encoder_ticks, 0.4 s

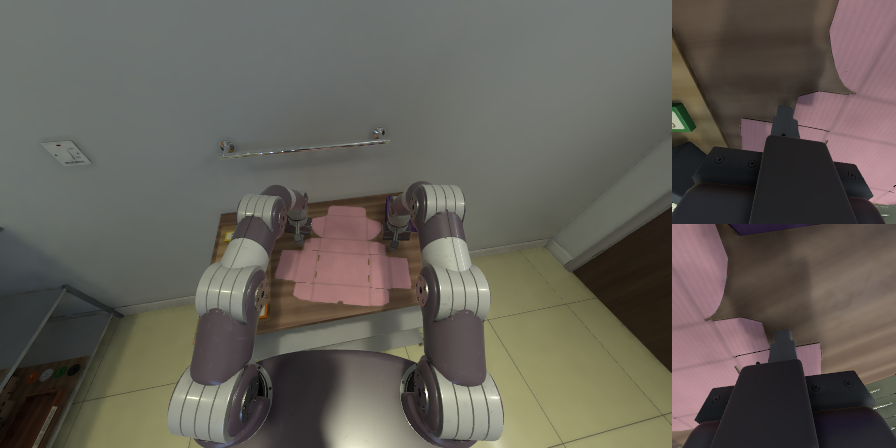R joints 2 56 5 79 -6 40 8, 551 -223 27, 0 -7 -100, -9 -99 7, 0. L joints -6 58 14 60 -5 49 5, 581 146 27, 0 7 -100, -9 -99 -7, 0. Torso joints 680. Base. Head 0 48. Camera 24 0 754, 67 0 -75, 0 -100 0
2072,2689,2106,2942,1974,2504,2138,0,1975,2705,2208,2727,1989,2605,2102,0,680,0,0,2048,2049,2595

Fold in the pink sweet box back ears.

2070,2718,2113,2923,1972,2484,2143,0,1974,2737,2210,2707,1987,2590,2105,0,680,0,0,2048,2049,2595
